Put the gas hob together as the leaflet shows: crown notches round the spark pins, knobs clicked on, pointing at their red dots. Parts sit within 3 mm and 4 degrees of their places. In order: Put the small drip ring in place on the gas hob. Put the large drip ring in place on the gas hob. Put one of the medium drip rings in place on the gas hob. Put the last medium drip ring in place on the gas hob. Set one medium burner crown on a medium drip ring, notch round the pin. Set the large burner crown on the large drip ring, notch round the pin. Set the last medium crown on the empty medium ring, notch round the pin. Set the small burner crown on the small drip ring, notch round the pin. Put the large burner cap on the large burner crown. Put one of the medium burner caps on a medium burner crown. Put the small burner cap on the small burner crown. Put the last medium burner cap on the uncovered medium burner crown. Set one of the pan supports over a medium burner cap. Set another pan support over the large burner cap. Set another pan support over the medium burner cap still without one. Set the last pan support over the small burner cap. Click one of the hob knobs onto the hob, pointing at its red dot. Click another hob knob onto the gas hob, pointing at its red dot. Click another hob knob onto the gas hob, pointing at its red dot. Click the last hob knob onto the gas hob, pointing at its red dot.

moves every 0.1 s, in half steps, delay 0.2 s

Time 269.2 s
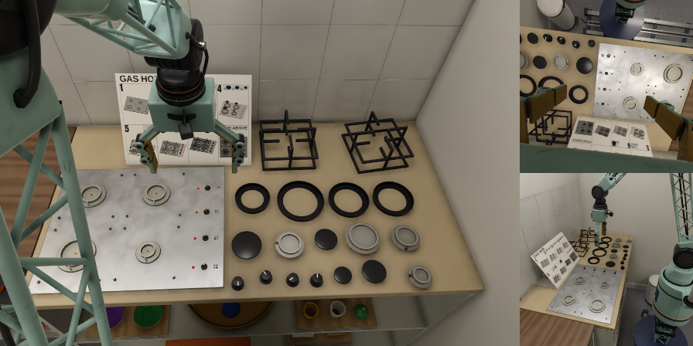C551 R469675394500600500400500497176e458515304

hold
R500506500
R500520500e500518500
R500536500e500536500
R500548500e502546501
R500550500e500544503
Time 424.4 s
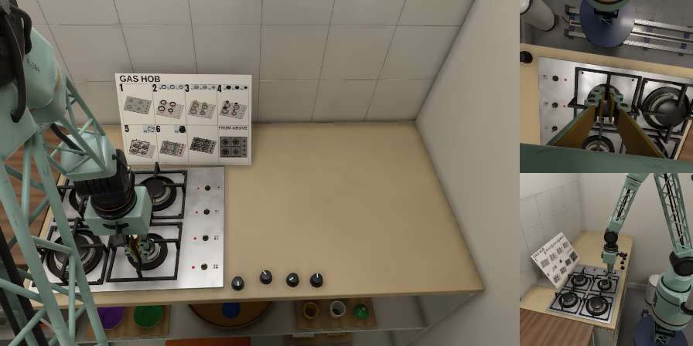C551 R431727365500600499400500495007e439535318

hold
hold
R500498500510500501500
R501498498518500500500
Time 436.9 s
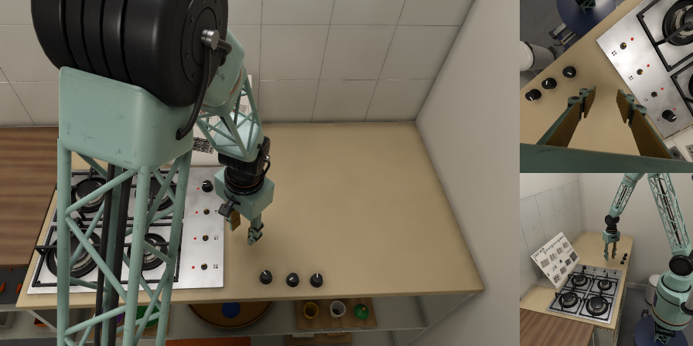C551 R500728380499600502425498567054e480540325

R545518428
R529518453
R514518477
hold
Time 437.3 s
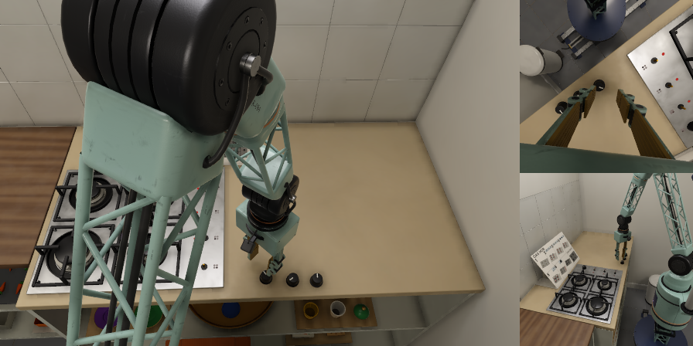C551 R512731361499600502426498567054e488539317

hold
hold
hold
hold
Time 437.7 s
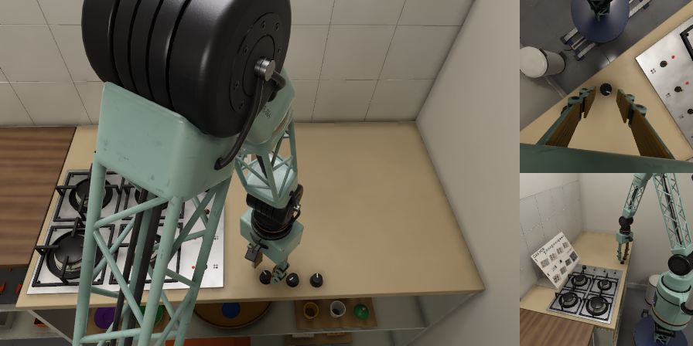C551 R513733358500600501426500567054e490539318

R501510498
R504522498
R503536500
R501540498
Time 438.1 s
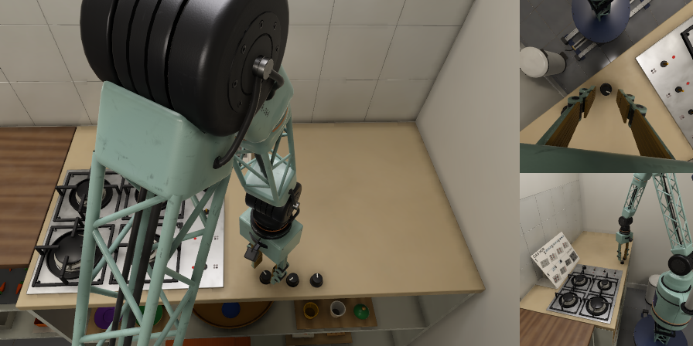C551 R513733358500600500425500567054e490540319

R500538500
R500528500500500500465
R500514500
R500506500
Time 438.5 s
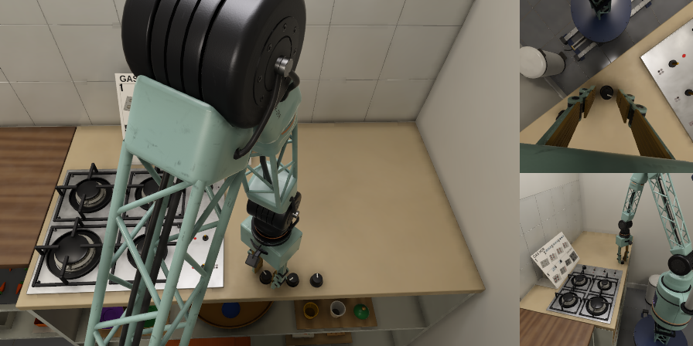C551 R514741358500600500426500567054e495545326

hold
R500500500
hold
hold
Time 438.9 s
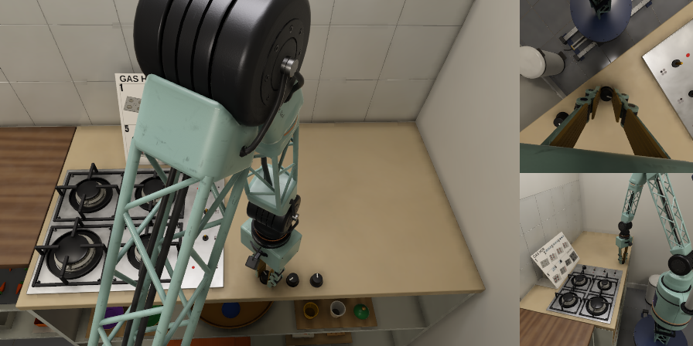C551 R514743358500600500425500567029e496546327

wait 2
R500490500
R497474503
R487456515500496500500
R473448532500488500500
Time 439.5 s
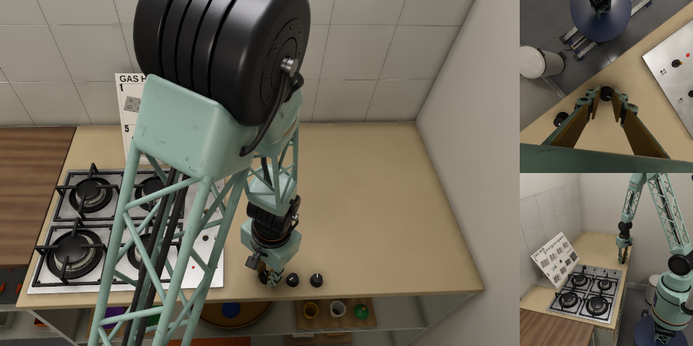C551 R514743358500600500426500567028e495546327

R450452557499470502500
R432466578499454502500
R419480594499442502500
R416490597502438504500
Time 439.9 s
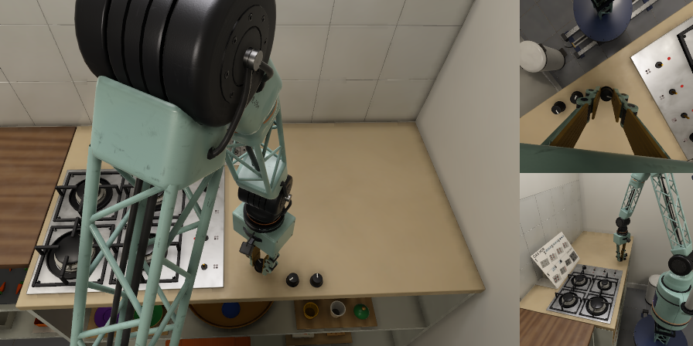C551 R508733364501600500419501559028e486540322

R415498598503436505500
R415502596503434505500
R415504596503436505500
R418508595505440504500
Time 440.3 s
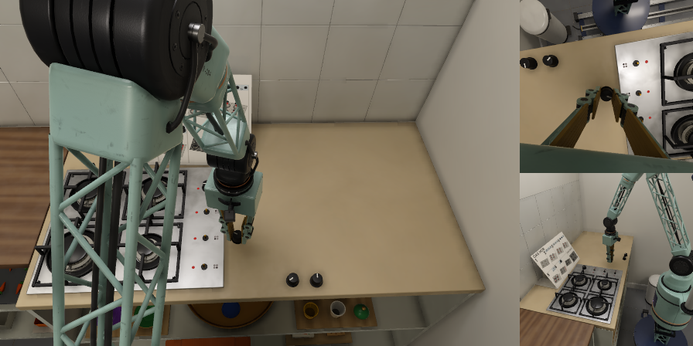C551 R491730384502600498402502519028e474542330

R425514586505456504500
R437520572505472504500
R459520549
R478520526
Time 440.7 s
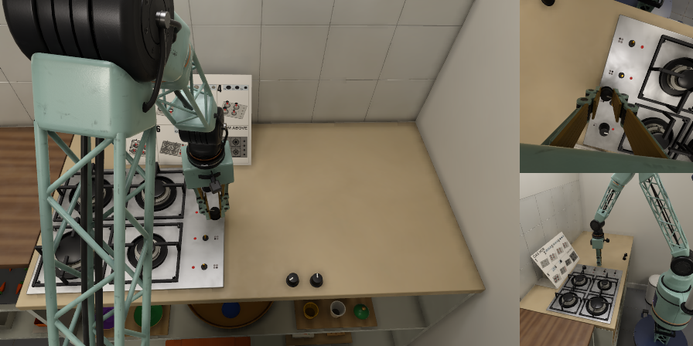C551 R474731403502600498402502478028e464547341

R491514508
hold
R500502500
hold
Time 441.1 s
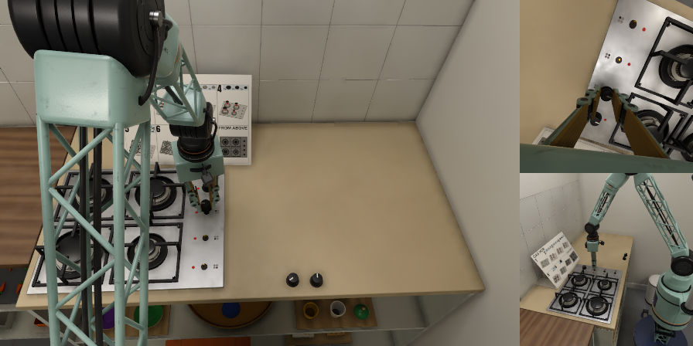C551 R468735409501600500404501473028e461551346

hold
R500506500
R500512500
R500518500
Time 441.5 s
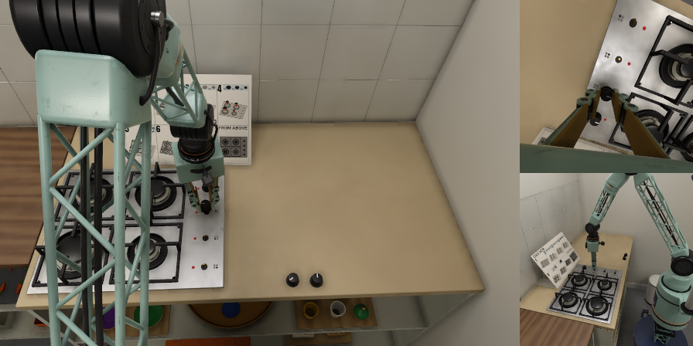C551 R468735409500600500404500473028e462551346

R500518500
R500520500
R500520500
R500520500
